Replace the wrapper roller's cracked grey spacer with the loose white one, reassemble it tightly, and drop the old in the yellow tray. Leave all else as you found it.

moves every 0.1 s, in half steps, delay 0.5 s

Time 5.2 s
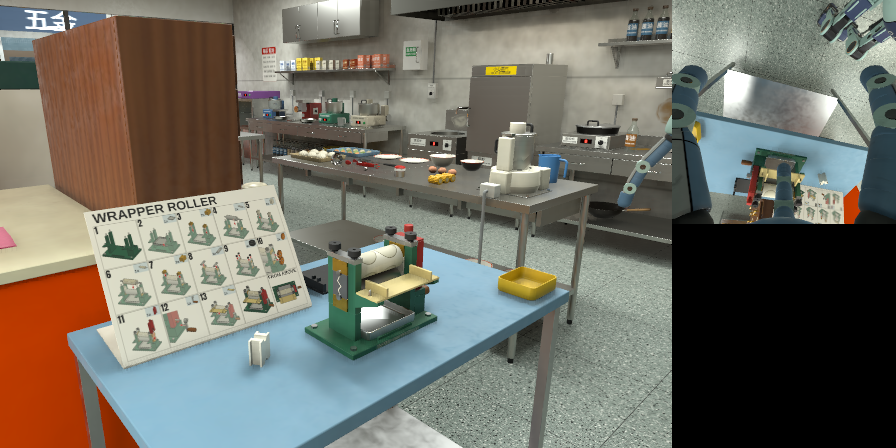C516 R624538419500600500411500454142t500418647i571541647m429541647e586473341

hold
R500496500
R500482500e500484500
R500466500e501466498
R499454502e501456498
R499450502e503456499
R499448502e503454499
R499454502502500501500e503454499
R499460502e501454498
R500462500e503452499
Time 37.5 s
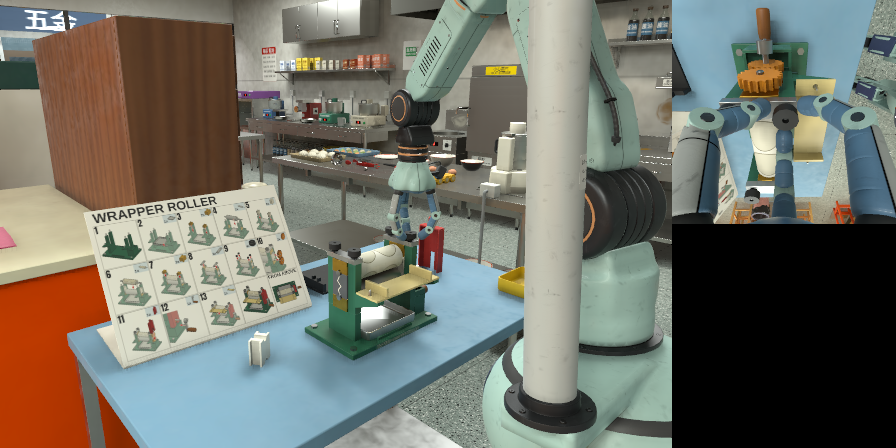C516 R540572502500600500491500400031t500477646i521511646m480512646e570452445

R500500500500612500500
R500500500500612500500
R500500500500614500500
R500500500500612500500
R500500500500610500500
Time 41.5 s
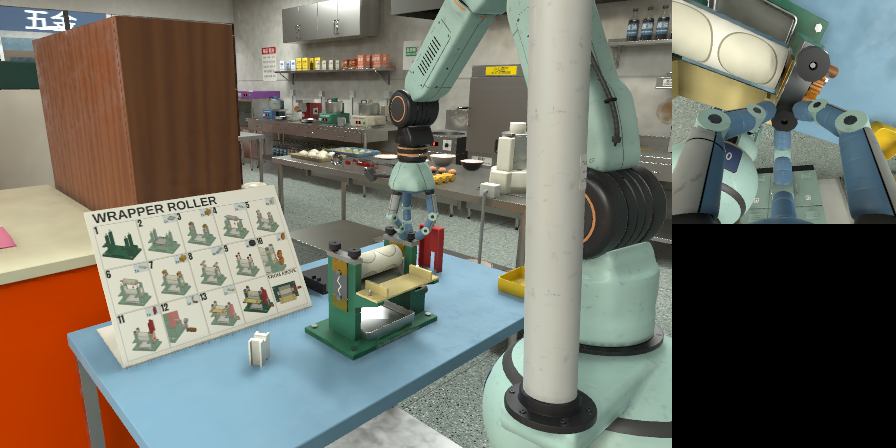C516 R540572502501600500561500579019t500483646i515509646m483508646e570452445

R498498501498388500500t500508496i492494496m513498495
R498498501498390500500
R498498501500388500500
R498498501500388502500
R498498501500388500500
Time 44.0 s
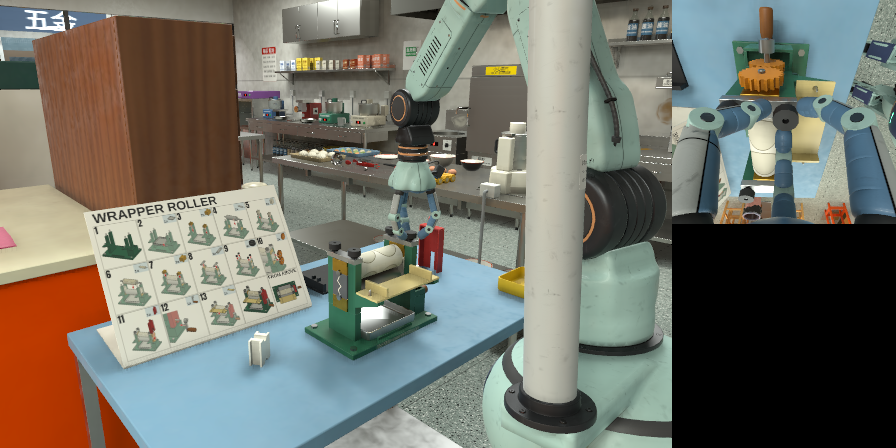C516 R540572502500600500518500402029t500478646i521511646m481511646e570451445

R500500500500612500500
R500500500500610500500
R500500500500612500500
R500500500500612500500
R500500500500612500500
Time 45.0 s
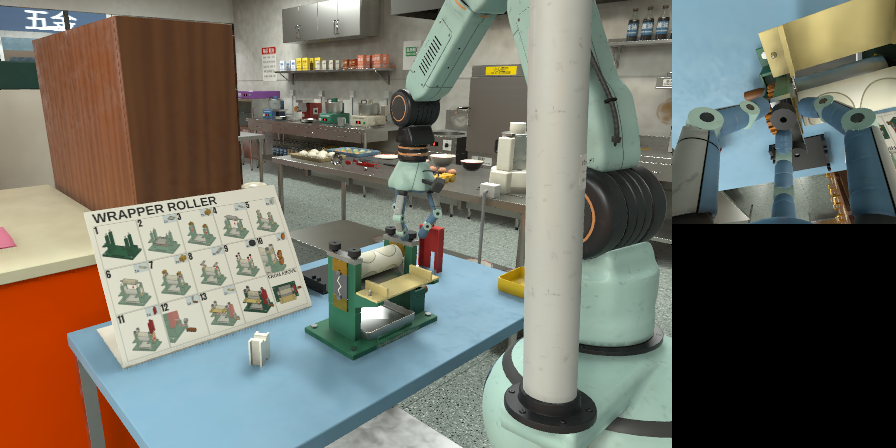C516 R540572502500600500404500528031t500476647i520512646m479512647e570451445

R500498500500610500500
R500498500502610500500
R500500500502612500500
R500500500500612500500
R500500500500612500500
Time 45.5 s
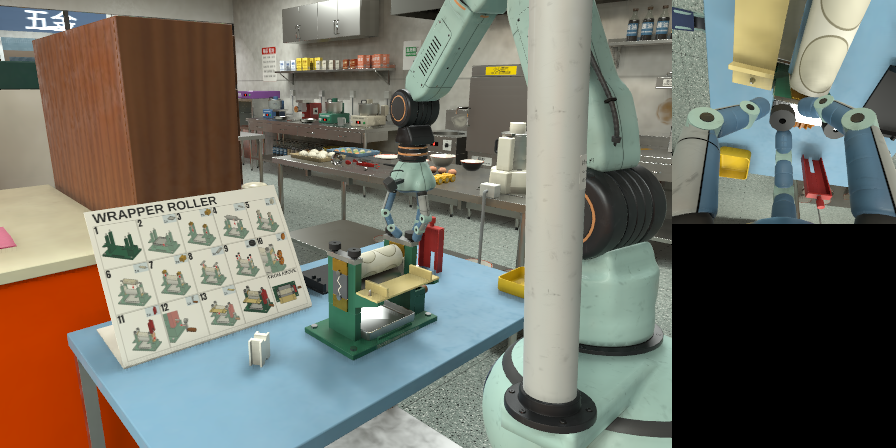C516 R540572502500600500477500597031t500476647i520512646m479512647e570451445

R500500500500612500500
R500500500500612500500
R500500500500610500500
R500500500500610500500
R500500500500612500500t500505500i496498500m505498500
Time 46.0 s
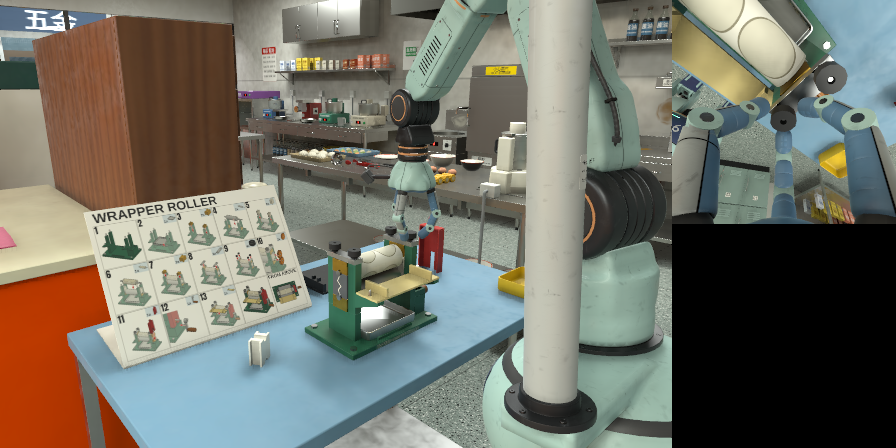C516 R540572502500600500572500569031t500476647i520512646m479512647e570451445

R500500500500612498500
R500500500500604498500t500505500i496498500m505497500
R500500500500564500500t500505500i496498500m505497500
Rt500505500i498499500m501499500
Rt500501499m502498498
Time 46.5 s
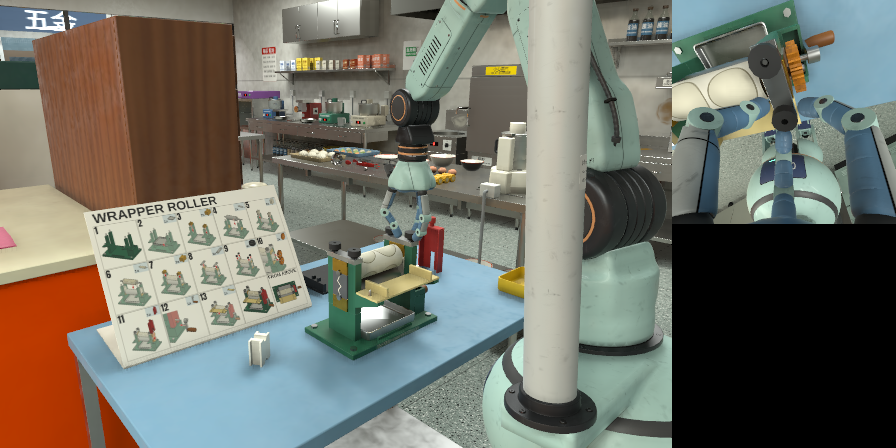C516 R540572502500600499593500462030t500477647i520511646m480511647e570451445

Rt500504497i494497497m507495496
R500500500500492500500t500507496i490495495m511493494
R500500500500454500500t500506497i492496496m509494496
R500500500500412500500
R500500500500392500500t500506497i492496496m510495495
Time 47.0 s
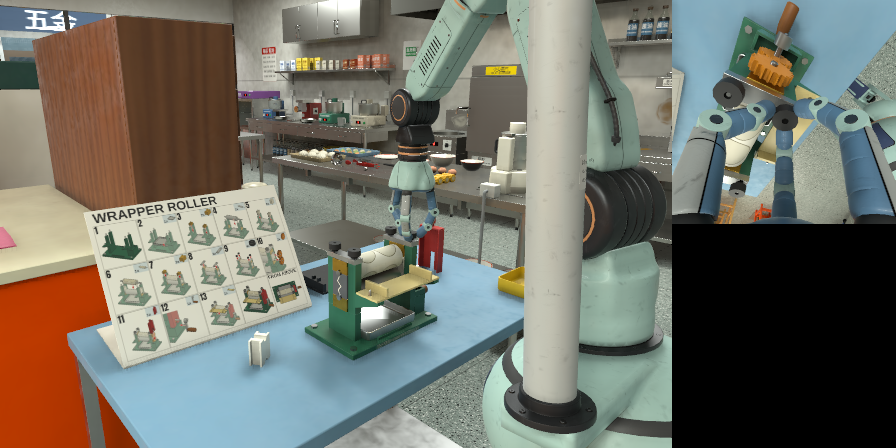C516 R540572502500600499563500422022t500482647i517509647m483510648e570452445

R500498500500390500500t500507497i491495496m512495495
R500498500500390500500t500508497i491494495m513494494
R500500500500386500500
R500500502500388500500
R500498502500388500500
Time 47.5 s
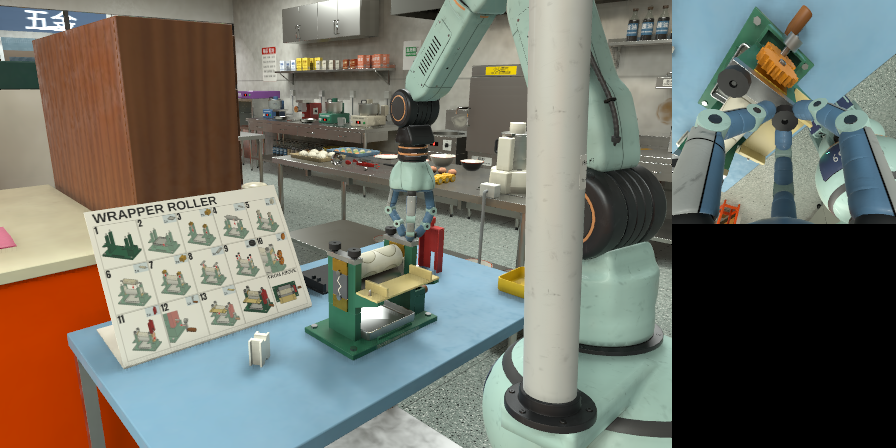C516 R540572502500600499590500457020t500483646i516509646m484508647e570452445

R500498502500388502500
R500500502500390502500
R500500502500388500500
R500498502500388500500
R500498502500390500500
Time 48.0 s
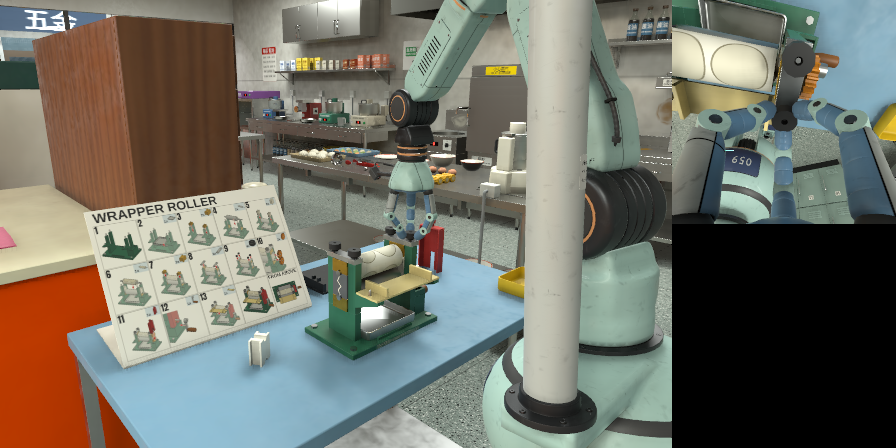C516 R540572502501600500576499565020t500483646i515509646m484508647e570451445

R500500502500390500500t500509496i491495496m514495494
R499500504500388500500
R499500504500388500500
R498500501500390500500
R498498501500390500500m512495495
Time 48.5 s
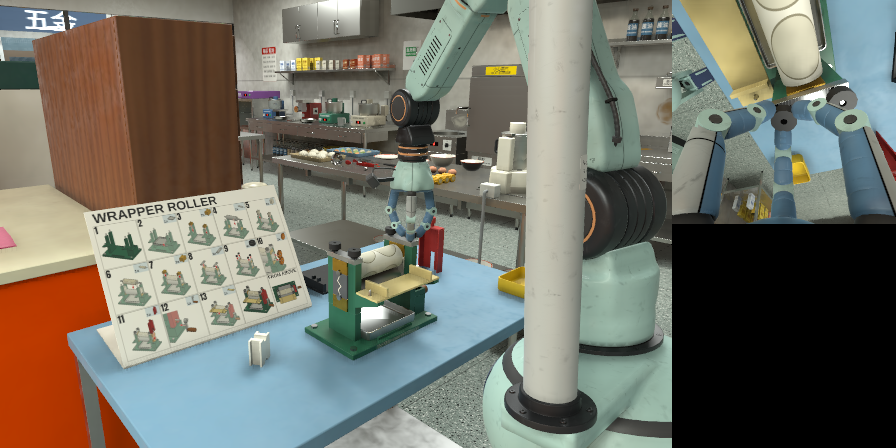C516 R540572502500600500492500600020t500482647i515508646m484508647e570451445

R498500501500390500500
R498500501500388500500
R498500501500388500500
R498500501500390500500i489497495m511495494
R498500501500388500500
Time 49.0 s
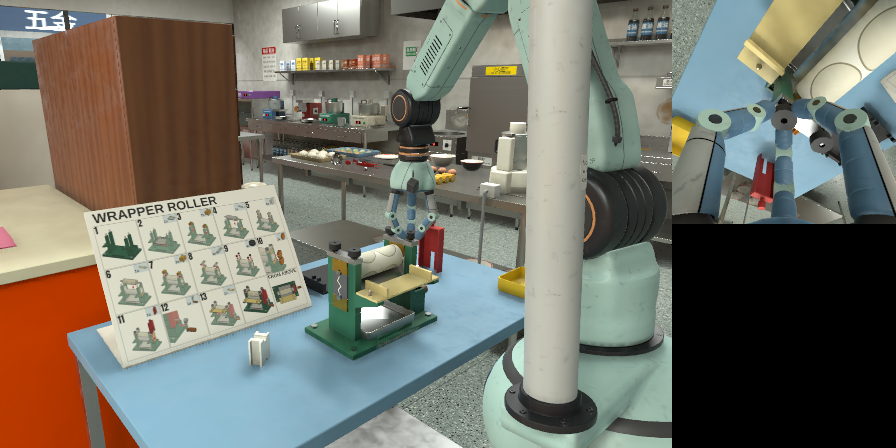C516 R540572502500600500406500534019t500482647i516508646m485508647e570451445

R498500501500388500500
R498500501500390500500
R498500500500390500500t500507497i491497496m508496496
R498500500500388500500t500502499i497498499m503498499
R498500500500396500500t500498500i501500500m499500500
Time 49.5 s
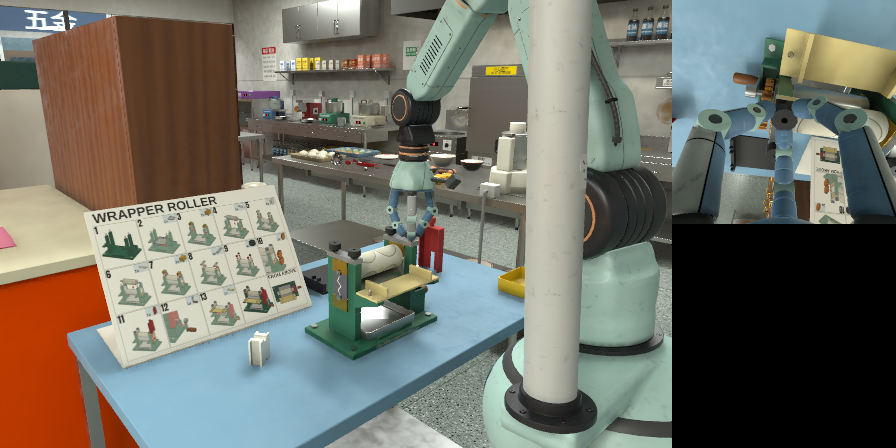C516 R540572502500600500417500444019t500482647i516508646m485509647e570451445

R498500500500434500500t500496500i503501500m498501500
R500500500500478500500t500495500i505502500m496503500
hold
Ri502501500m497502500
R500500500500508500500t500499500m498501500
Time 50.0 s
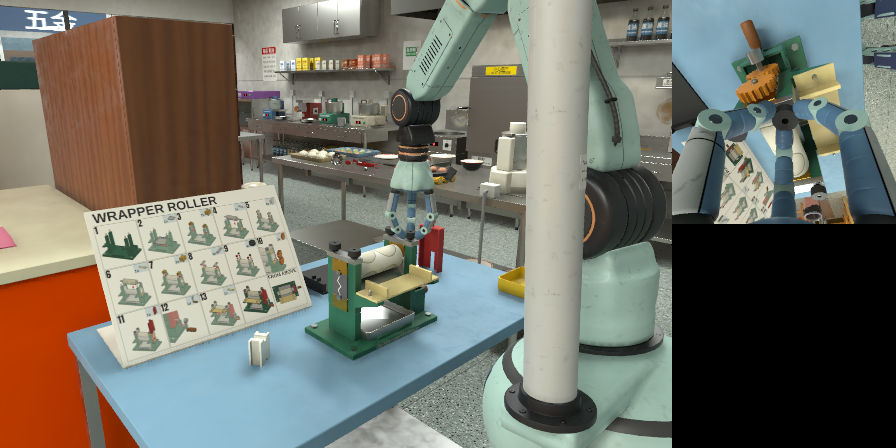C516 R540572502500600500516500401021t500482646i517509647m484509647e570451445

R500500500500546500500
R500500500500588500500
R500500500500608500500i500501500
R500500500500610500500
R500500500500610500500
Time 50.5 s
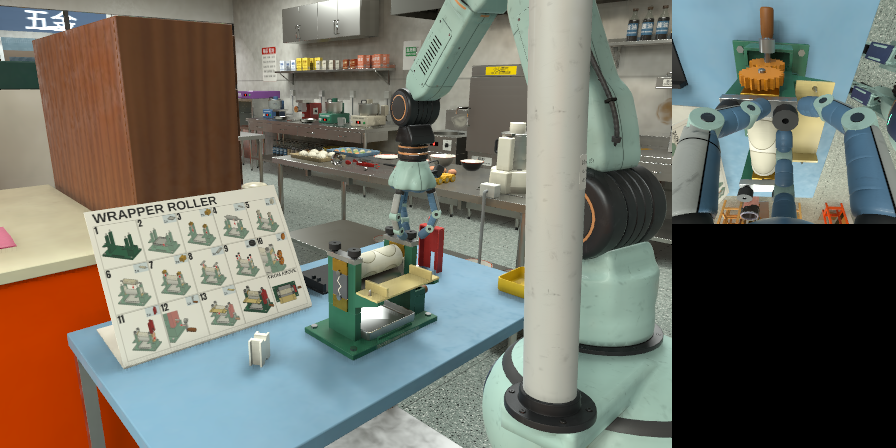C516 R540572502500600500525500403031t500477646i521511647m480512647e570451445

R500500500500612500500
R500500500500612500500
R500500500500610500500
R500500500500610500500
R500500500500612500500
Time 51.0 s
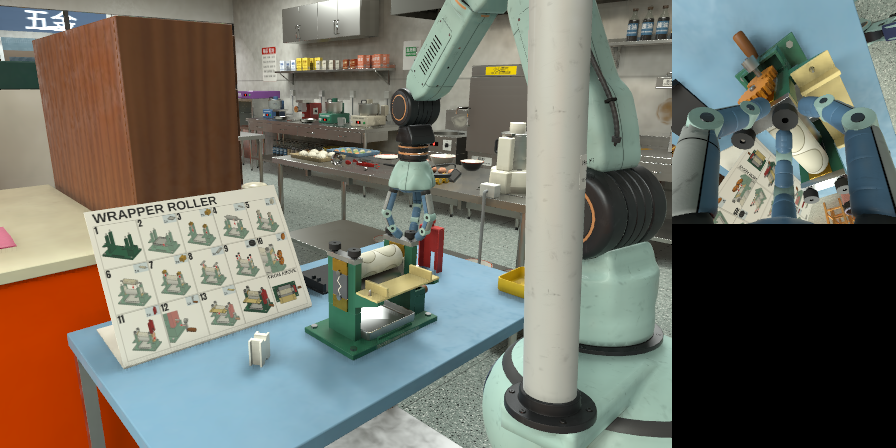C516 R540572502500600500435500424032t500477646i521512647m479512647e570451445

R500500500500612500500
R500500500500612500500
R500500500500612500500
R500500500500610500500
R500500500500610500500
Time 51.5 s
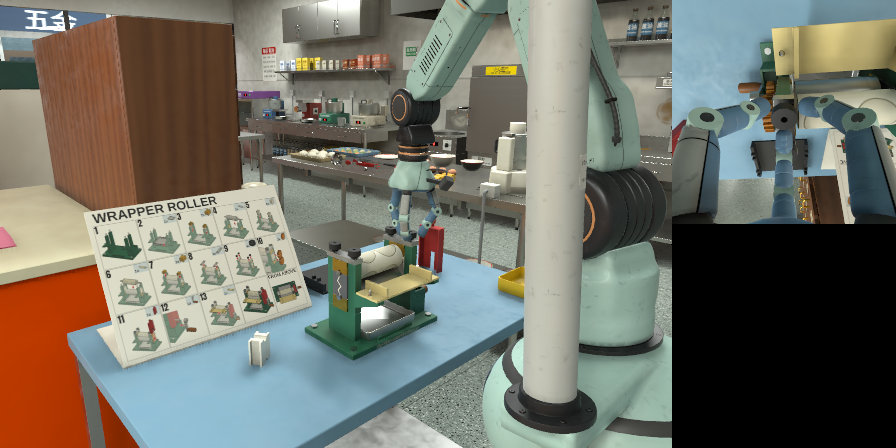C516 R540572502500600500402500518032t500477646i521512647m479512647e570451445

R500500500500610500500
R500500500500612500500
R500500500502610500500
R500500500502612500500
R500500500500610500500
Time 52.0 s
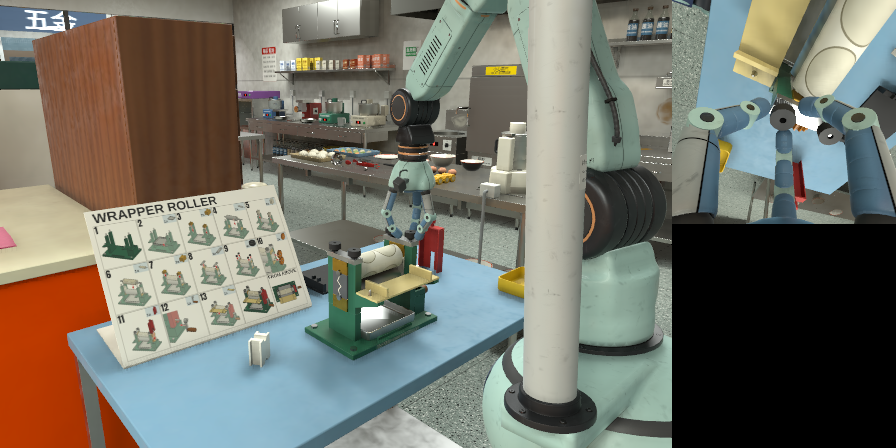C516 R540572502500600500457500590032t500477646i521512647m479512647e570451445

R500500500500612500500
R500500500500612500500
R500500500500610500500
R500500500500610500500
R500500500500612500500
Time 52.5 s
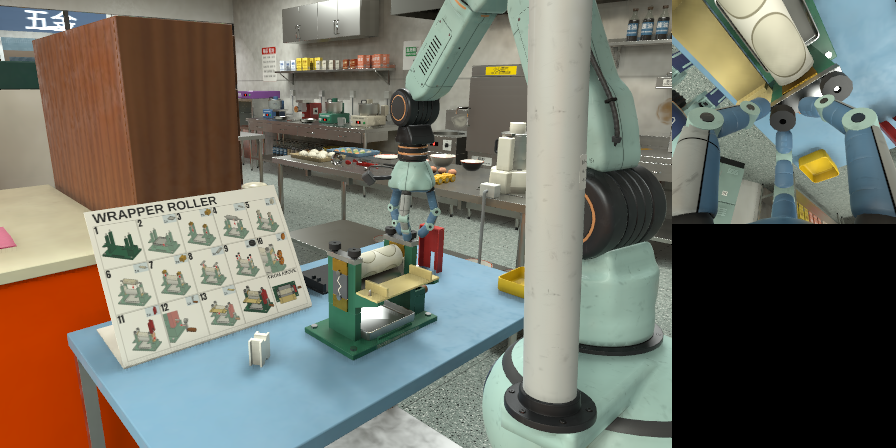C516 R540572502500600500556500583032t500477646i521512647m479512647e570451445

R500500500500614500500t500505500i495497500m505497500
R500500500500610498500
R500500500500602498500t500505500m505497500
R498500500502566500500t500505500i495497500m505497500
R500498500502524500500t500505500i499500500m501499499
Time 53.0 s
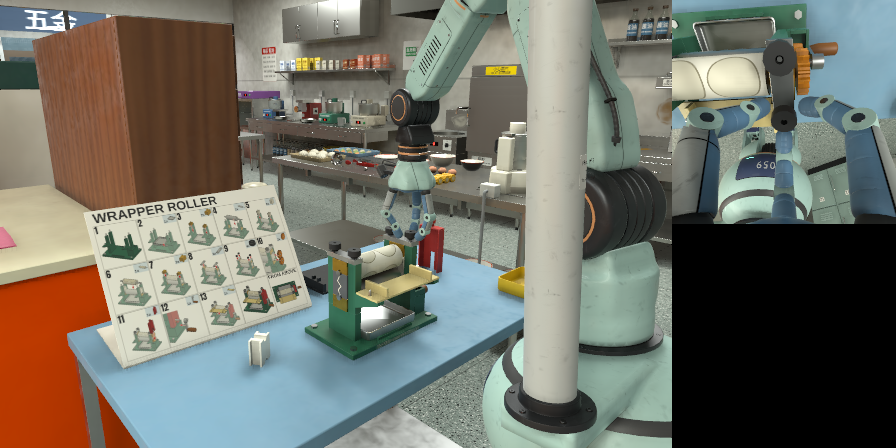C516 R540572502500600499600500493032t500477646i521512647m479512647e570451445

R500500500500504500500t500501500i497500499m502498499
Rt500503498i493497497m507495497
R500500500500492500500t500506496i489495494m511492494
R500500500500454500500t500508495i487494493m513491493
R500500500500412500500t500508496
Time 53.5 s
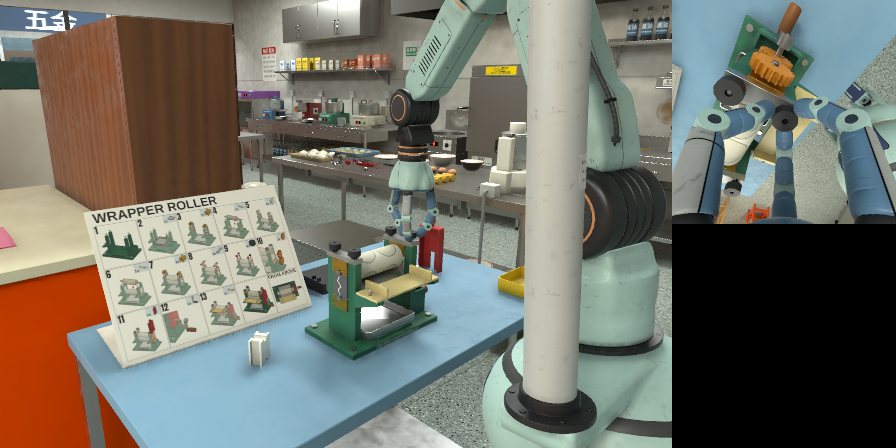C516 R540572502500600500564500423022t500482647i518509648m484510648e570451445

R498498500500392500500i489494495m513494494
R498498500500390500500
R500498500500390500500
R500498502500388500500
R500498502500386500500
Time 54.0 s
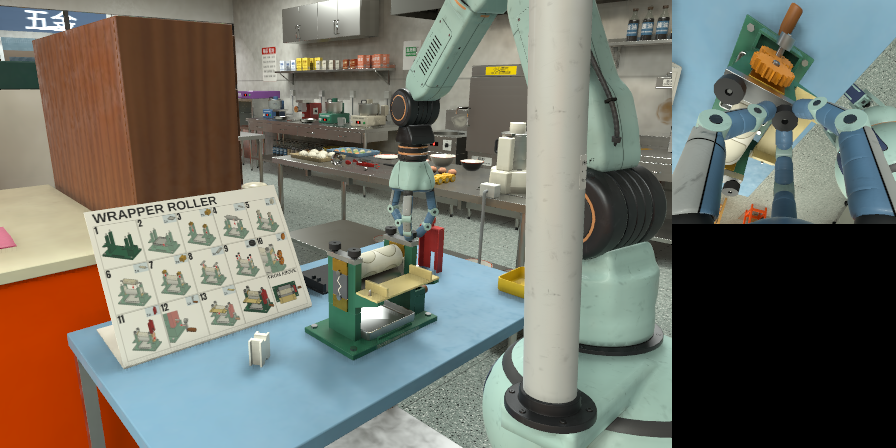C516 R540572502500600500585500448019t500483646i516509646m484508647e570451445

R500498502500388500500
R500498502500390500500
R500498502500390500500
R500498502498388500500
R500498502498390500500i491494495m515495493
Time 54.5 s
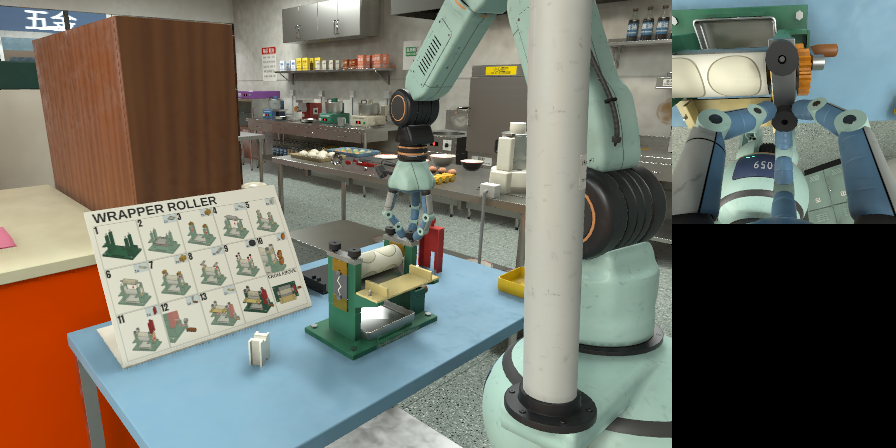C516 R540572502500600500593500538019t500483646i515508646m484509647e570451445

R500498502500388500500
R500498502500388502500
R500498502500388500500
R500498502500388500500
R500498502500390500500
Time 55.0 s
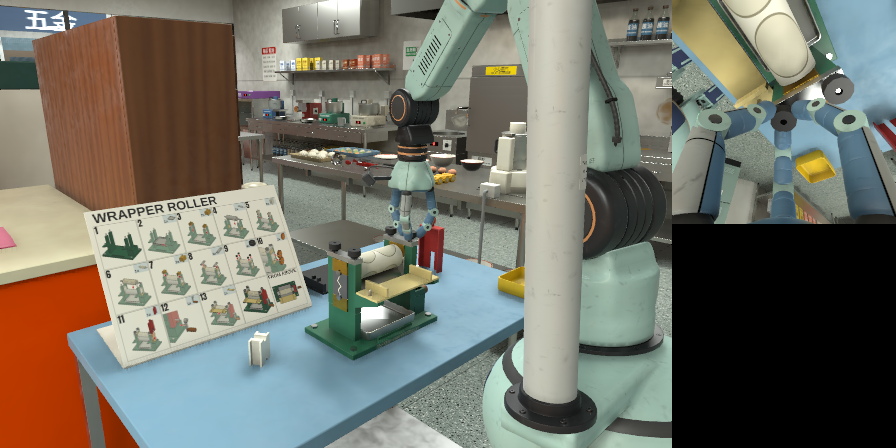C516 R540572502501600500504500600019t500483646i515508646m484508647e570451445

R500498502500388500500
R500498502500388500500
R498498501500390500500t500509496i488497495m512494494
R498498501498388500500
R500496502498398500500
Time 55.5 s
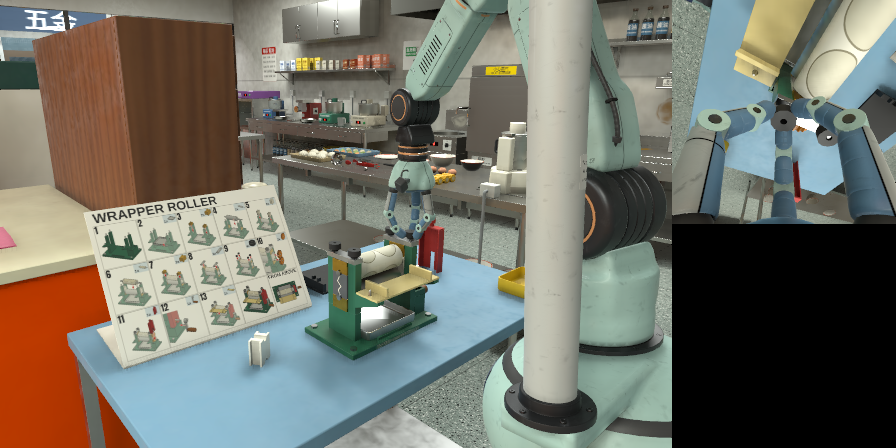C516 R540572502500600500422500562019t500482646i516507646m485509647e570451444

R500498502500436500500
R498498500500476500500
R498500500
hold
R500498500
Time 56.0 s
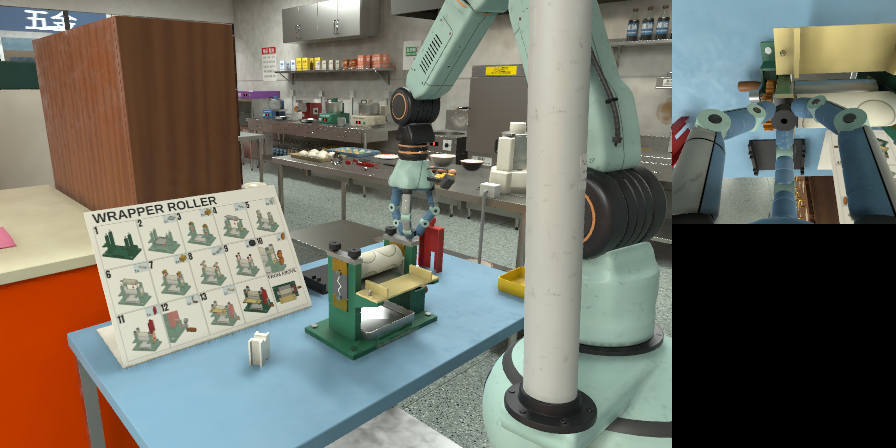C516 R540571502500600500407500464019t500483646i517507646m485509647e570451444

R500488500
R500476500500502500500
R504466499502508500500
R517462498500518500500
R543474492500530500500i487497495m512492494
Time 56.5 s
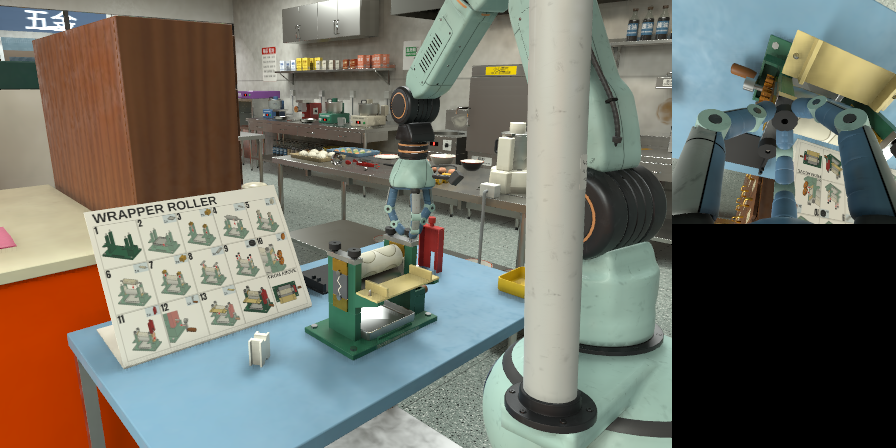C516 R540571502500600500416500446019t500483646i517507646m485509647e570451444

R567494487500540500500
R586516484500552500500t500507498i489497496m510493495
R593536483500564500500t500505498i492497497m509495495
R586554484500570500500t500506498m510495495
R576570485499574498500t500507497i491496496m512494494
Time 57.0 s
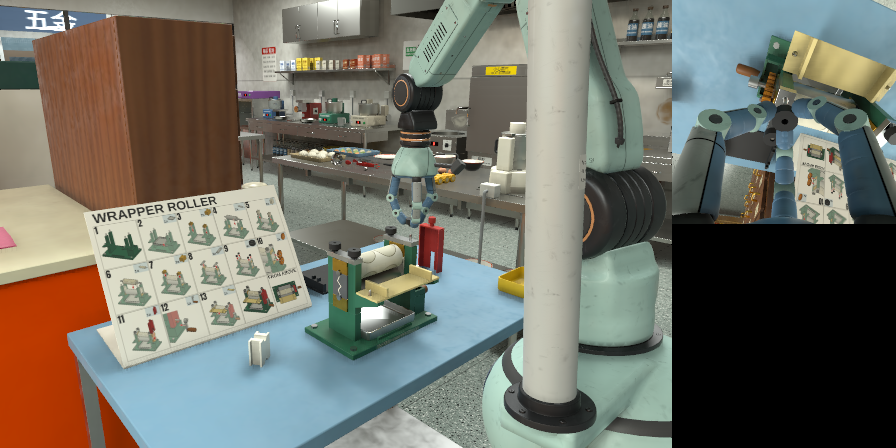C516 R545563501500600500409500458019t500483646i516508646m485509647e574448438

R558586489499576498500i490495495m513494494
R539598493500576498500t500508496i489495494m514493493
R524606495500576498500
R513608497500572498500i489495495
R504604499500564500500
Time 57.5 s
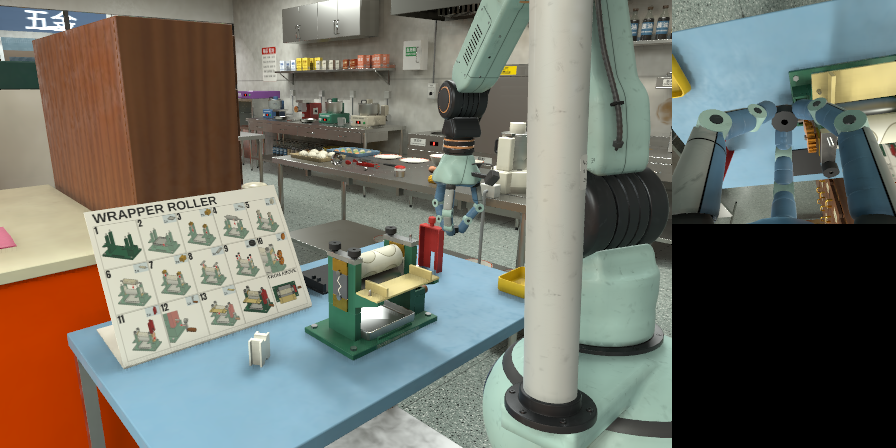C516 R566572497499600500400499510020t500483646i516509647m484509647e579448439

R500600500502556500500
R500578500502540499500
R500558498502524500500
R498540500502512500500
R500528500t500505498i492496496m510495495
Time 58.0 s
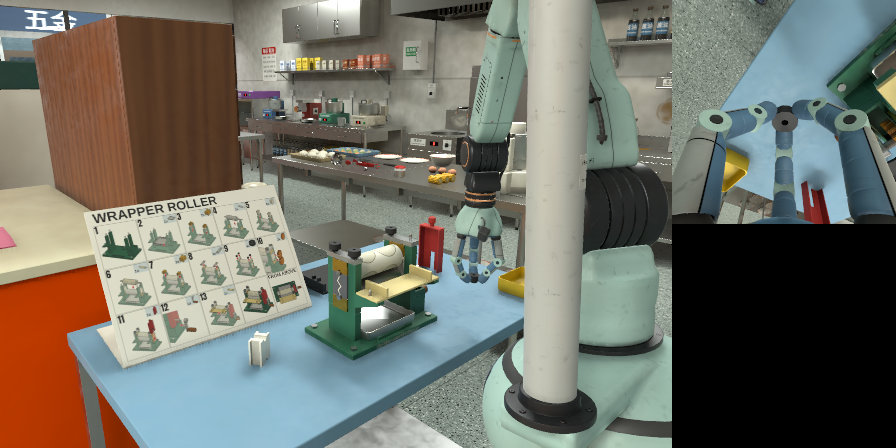C516 R574600496500600499430500572019t500484646i516509646m484509647e576460464

R500514502t500502499i497499499m504498499
R500504500t500499500i501501500m499500500
Rt500497500i503502500m497502500
Rt500495500i504503500m496503500
Rt500492500i506504500m494504499
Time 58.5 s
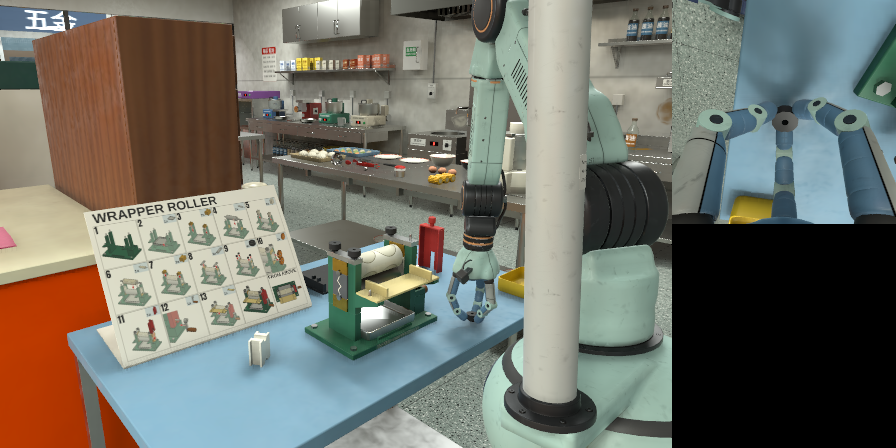C516 R574617496500600500452500588019t500484646i516509646m484510647e574470477

Rt500494500i504503500m496502499
hold
hold
hold
R500472500500506500500t500499500i501501500m499500500
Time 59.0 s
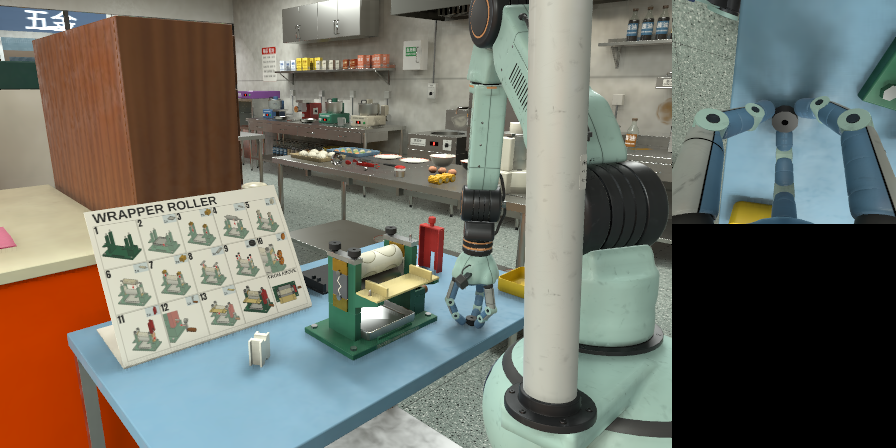C516 R574618496500600500452500588027t500479646i519511647m481512647e574471477

R500440500500516500500
R500410498500546500500
R500390500500576500500
R495384503498594500500
R489392503498600500500
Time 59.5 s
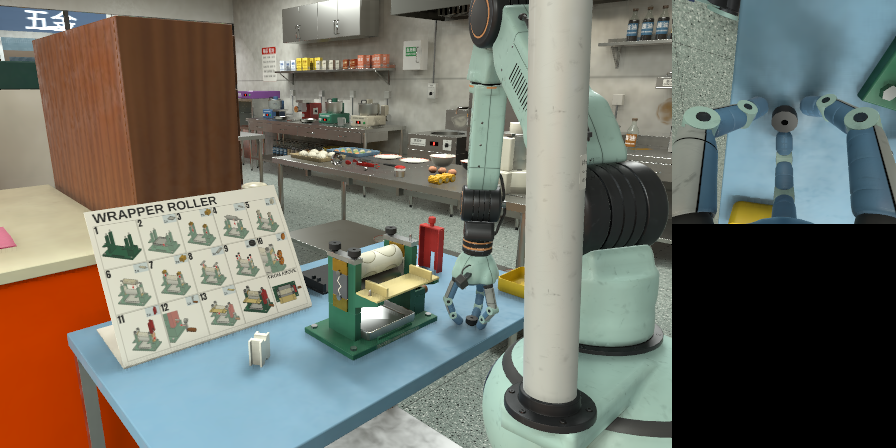C516 R574614496500600501455500589036t500474646i523513647m477513646e574469475

R477400511500604500500
R463408516500606500500
R448422520498604500500
R436432526498604501500
R425444529500606502500
